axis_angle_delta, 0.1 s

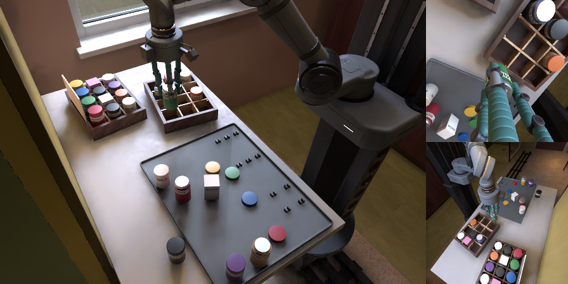R 523 -289 161, 0 0 -100, -33 -95 0, 44. Camera 853 464 779, -38 -58 -72, -84 53 2

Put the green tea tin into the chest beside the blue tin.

position: -1.3 -5.2 -0.4; rotation: 0.01 0.00 1.00 4.5; gripper: 4.1
